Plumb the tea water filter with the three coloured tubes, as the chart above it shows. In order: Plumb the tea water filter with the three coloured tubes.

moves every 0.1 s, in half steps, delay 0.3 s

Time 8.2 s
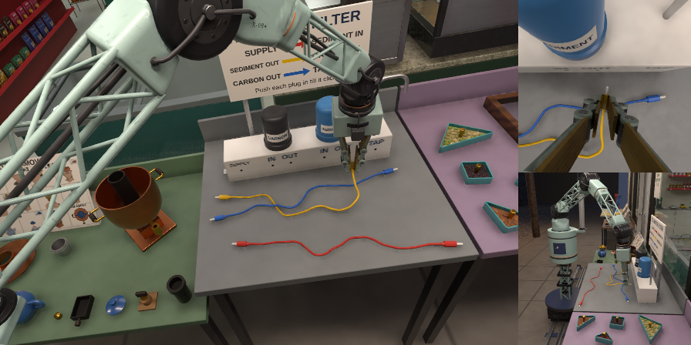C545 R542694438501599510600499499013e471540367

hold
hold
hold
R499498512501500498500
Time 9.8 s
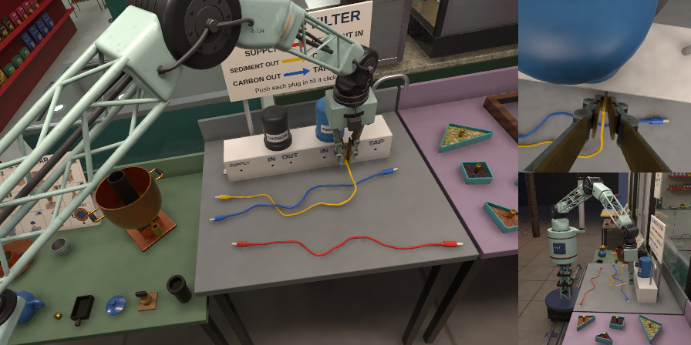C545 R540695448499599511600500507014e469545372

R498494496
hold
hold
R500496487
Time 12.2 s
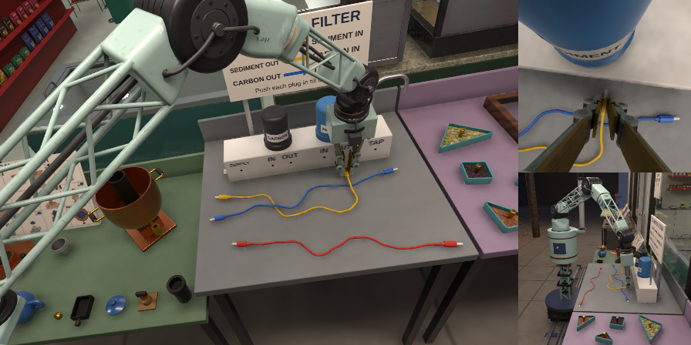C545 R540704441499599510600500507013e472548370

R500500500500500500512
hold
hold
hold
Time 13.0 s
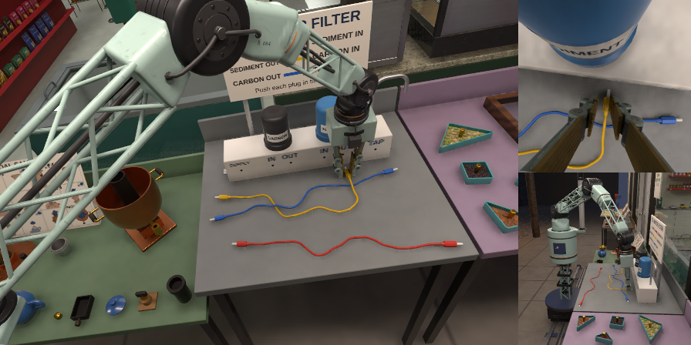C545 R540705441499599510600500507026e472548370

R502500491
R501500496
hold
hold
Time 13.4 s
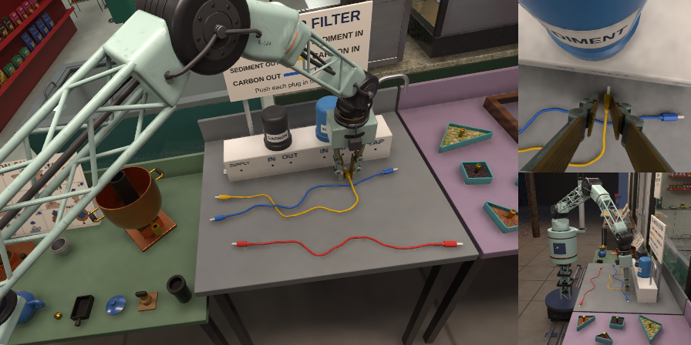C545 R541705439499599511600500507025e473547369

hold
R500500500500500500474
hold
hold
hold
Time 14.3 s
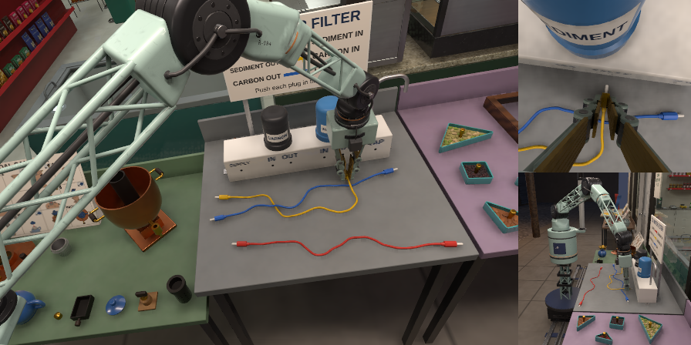C545 R541705439499599511600500507013e473547369

R500468500
R500458500
R500458503
R501466506
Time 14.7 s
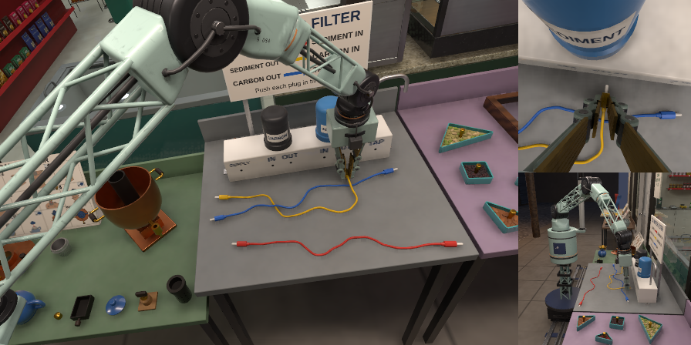C545 R541703439500599511600500507013e472546368

R501480508
R500496510
hold
hold
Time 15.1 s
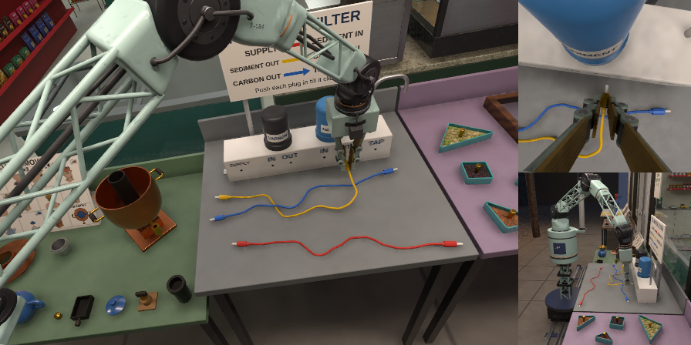C545 R541694440500599511600500507013e470541367

R500498500
hold
hold
hold
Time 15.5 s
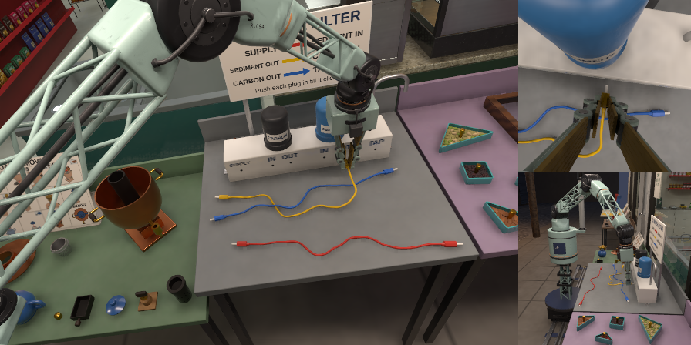C545 R541695440499599511600500507013e470541368

R499502507503500500500
R499502514507500501500
R498502519
R498500522
R498500522
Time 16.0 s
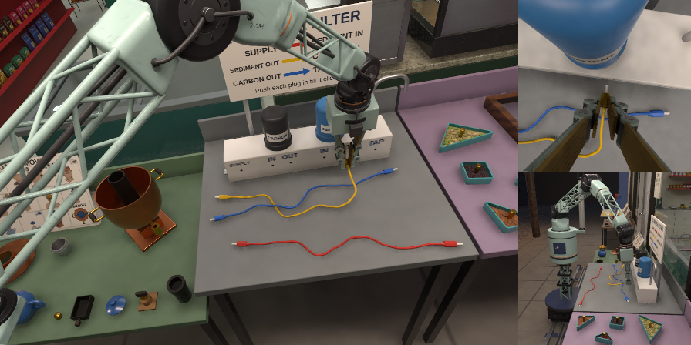C545 R541695441499599512600500507013e470541368

R498500522
R499500524
R500500523
R500500520
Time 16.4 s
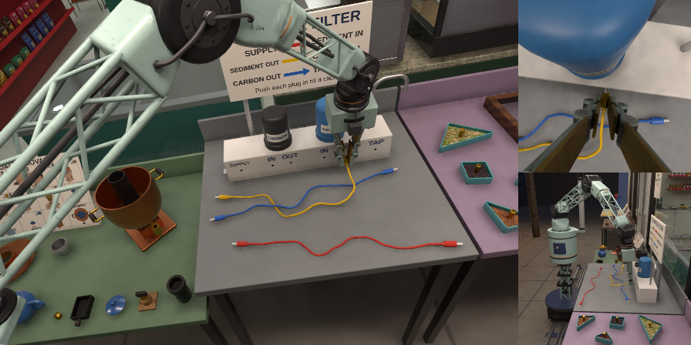C545 R540695445499599513600500507013e470543369

R500500513504500498500
R500500503
R501500496
R501498496
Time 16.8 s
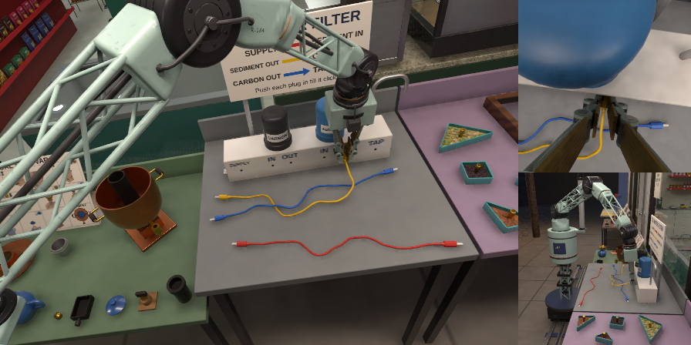C545 R540695447499599512600500507013e470544370

hold
hold
R500500497500500500514
hold
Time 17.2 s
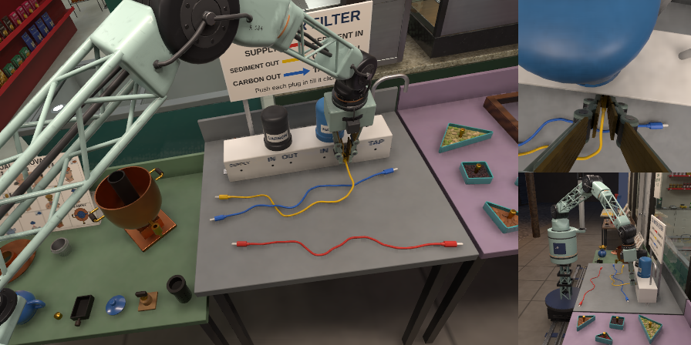C545 R540695447500599514600499507013e470543370

hold
hold
hold
hold
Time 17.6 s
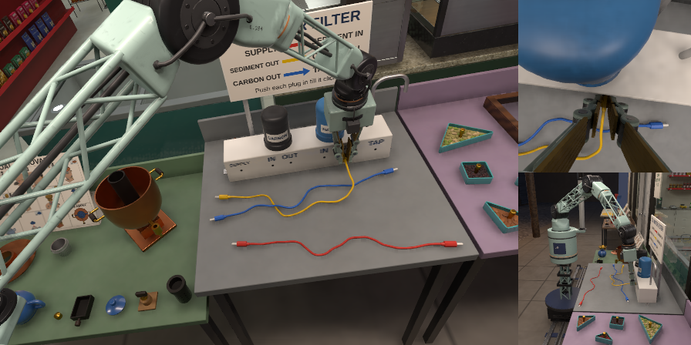C545 R540695447500599514600499507026e470543369

R500492497500496500500
R501480493500490500500
R490462484500480500500
R470450477499472502500
R444456474497466500500
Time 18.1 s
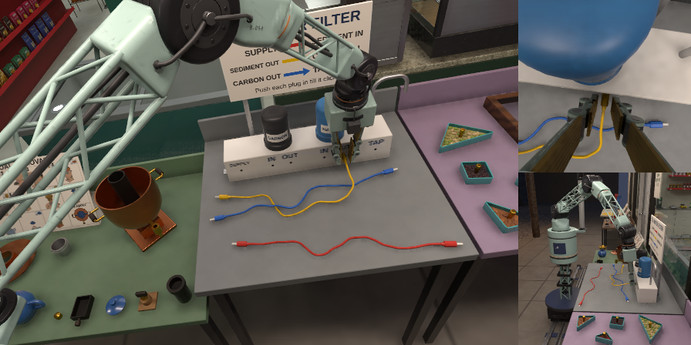C545 R540694446499599514600499509027e470542369

R419476480497464500500
R401496486497464500500
R395502489497464500500
R397502488496462502500
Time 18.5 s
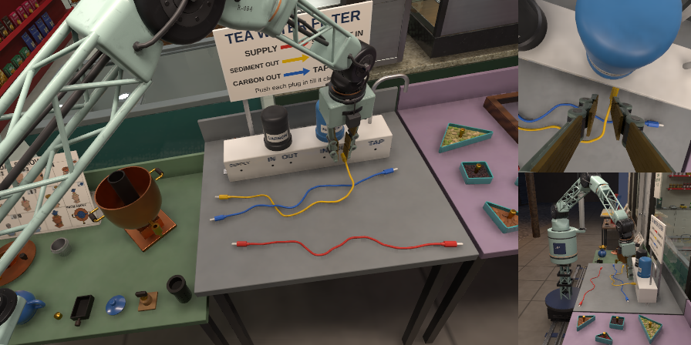C545 R532685442497599514595498530028e464529366

R397502488496462502500
R396504487498464503500
R395502489498464503500
R396502487495462503500
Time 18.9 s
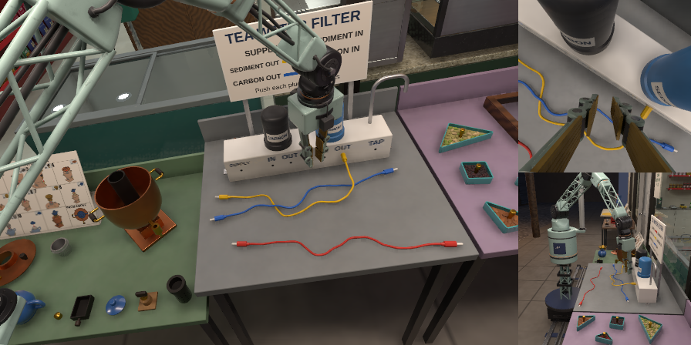C545 R510685439496599512584497555028e454519367

R397502488495462503500
R397502488498464503500
R397504488498464503500
R397506488496464502500
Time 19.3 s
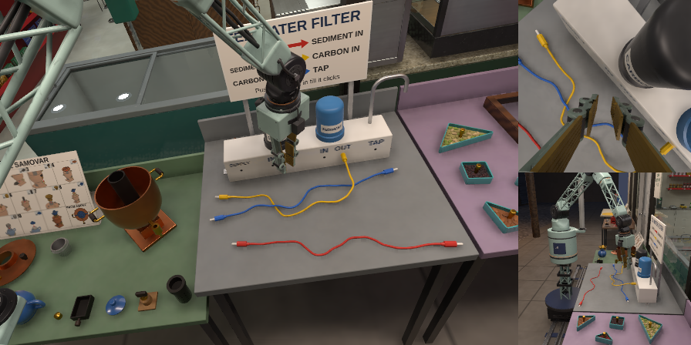C545 R488686436493599509566497575028e444511370

R397514488496464502500
R402522489498464503500
R407532489498464503500
R419540490498462503500
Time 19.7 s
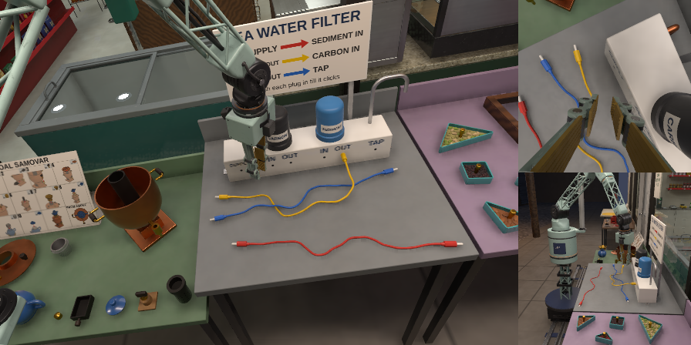C545 R467687434492599506544498590028e433506373

R433540491499464502500
R454532494499470502500
R472522496499480502500
R486512499499490502500
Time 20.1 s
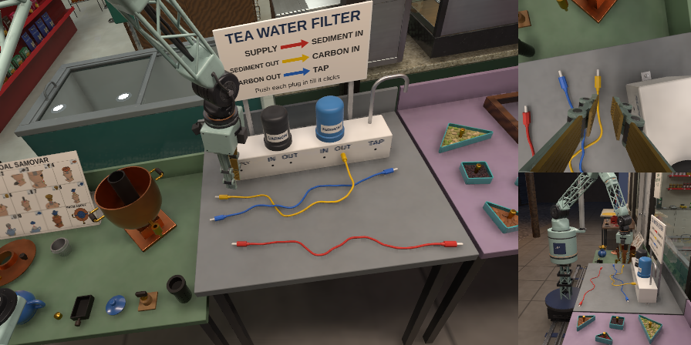C545 R448694432491600503518499598028e425508379

hold
R498500499
hold
hold
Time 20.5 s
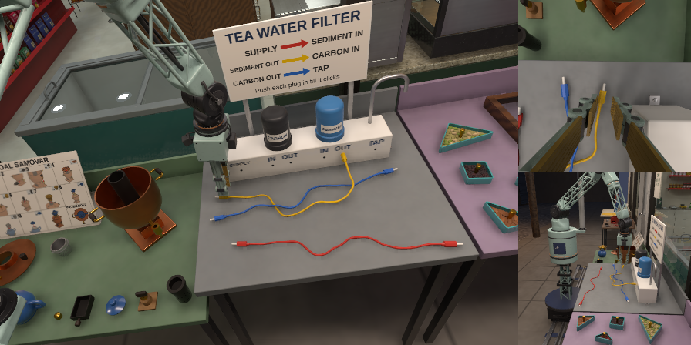C545 R443698431491600501505500600028e423509382

R498508496499504502500
R498516493499506502500
R499526492500508500500
R499530494500508500500
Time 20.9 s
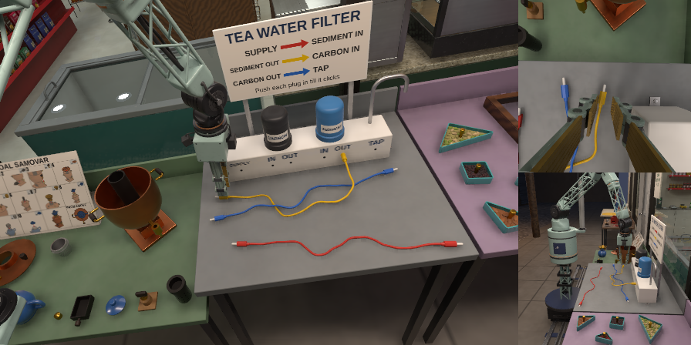C545 R442698431490600501505500600027e424510382

R500528497
R500520500
R498510499
hold
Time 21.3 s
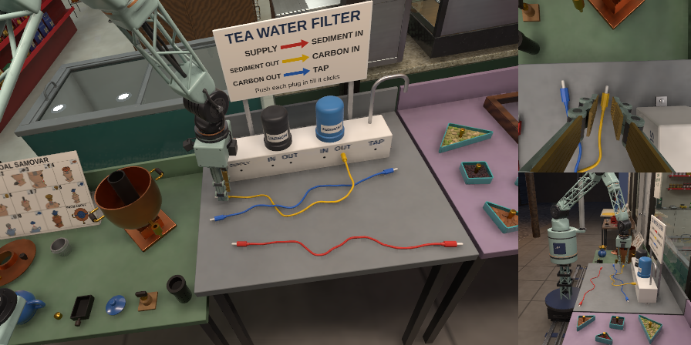C545 R442704429490599501511500599028e426514384

hold
R500500500500500500472
hold
hold
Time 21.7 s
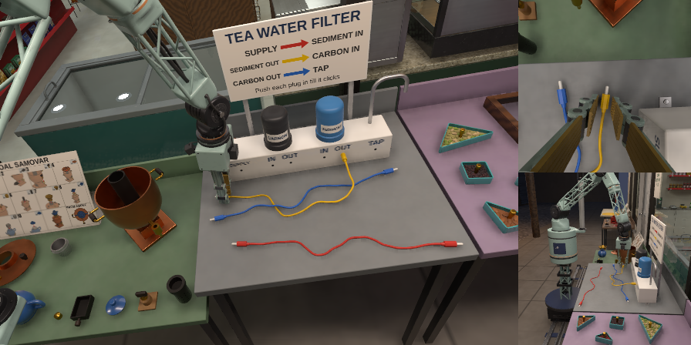C545 R442706429490599501511500599027e426515385

hold
hold
hold
R500498500500502500500
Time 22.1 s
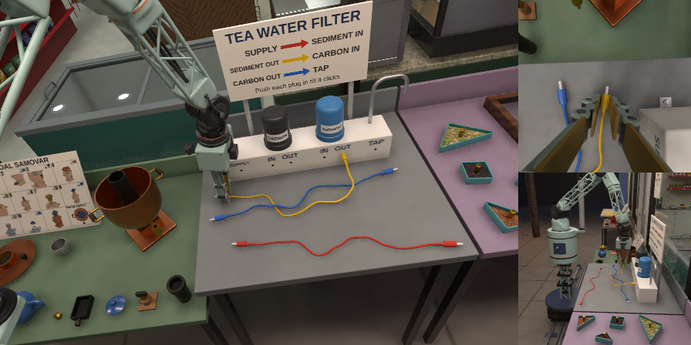C545 R442706429490599501511500599014e426515385

R502484501500508500500
R506470502500514500500
R520458500500524500500
R534458501500534500500
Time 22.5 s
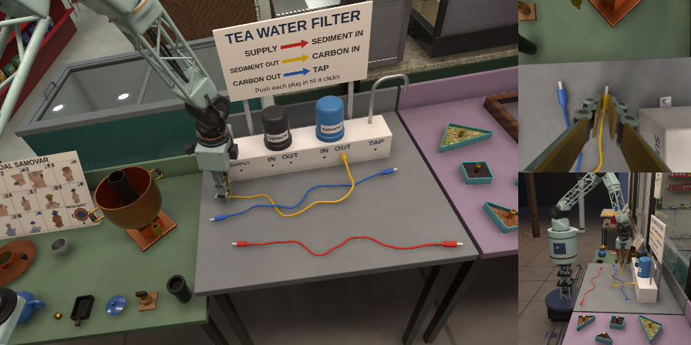C545 R442704429490599501513500599013e426514384

R543470503500538503500
R546486503500538500500
R543498503500538500500
R542498502501538498500
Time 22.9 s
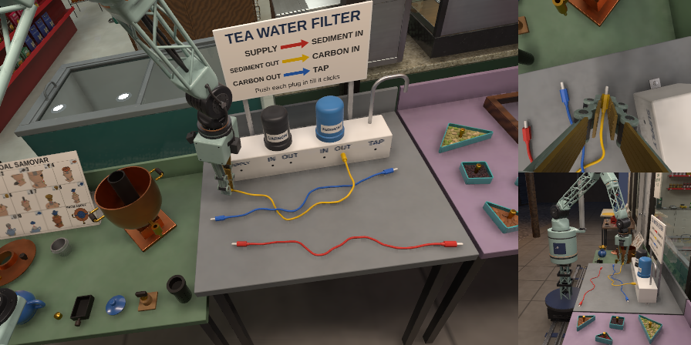C545 R448696430490599504535500594013e427508379

R543498500501538498500
R542498502498538499500
R542498502498538499500
R543498503500538497500
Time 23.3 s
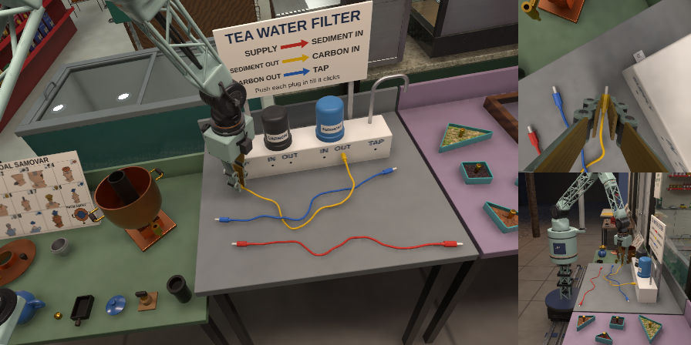C545 R457696430491599507560500580013e432509376

R542498502501538498500
R542498502501538498500
R543498503501536498500
R542498505500538497500
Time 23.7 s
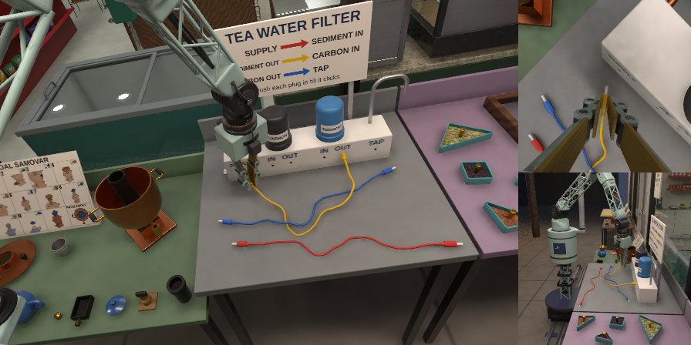C545 R466695431493599508580501560013e436510374

R541498509500538497500
R539500512500538497500
R538500517501538498500
R534500519501536498500
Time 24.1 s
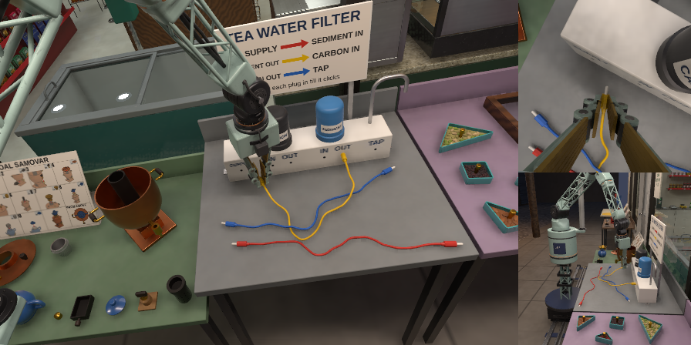C545 R475695432496599510594500535013e440512373

R525502517501526498500
R516502512500514497500
R508502506500506497500
R503500502
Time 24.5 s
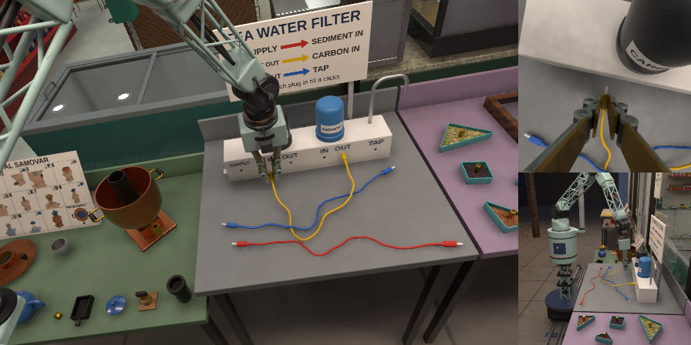C545 R482695436498599510599501510013e442514373

hold
hold
R500498510
R498498522
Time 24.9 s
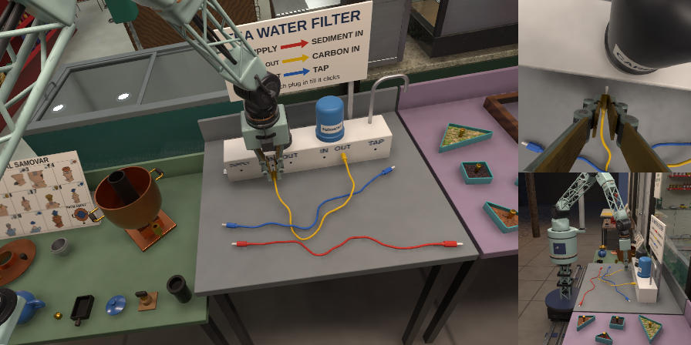C545 R483695436500599510600500508013e442515374

R497500526
R500500523
R500498520503500500500
R500500523
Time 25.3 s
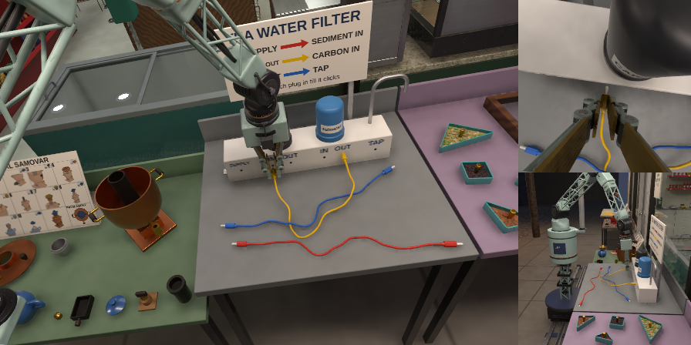C545 R483695440499600510600500508013e441516376

R499500524
R500500523
R500500520
hold
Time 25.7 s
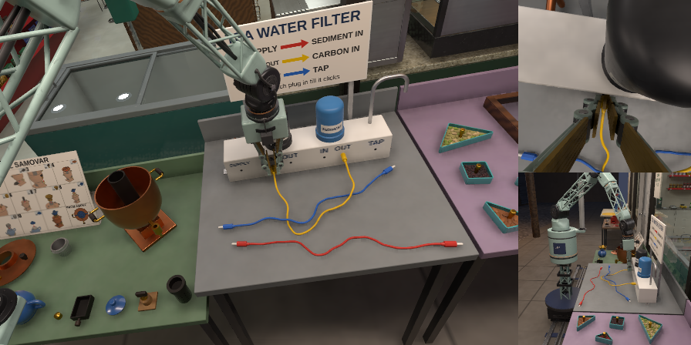C545 R483695443499600509600500508013e441517377

R502500504
R502500497
hold
hold
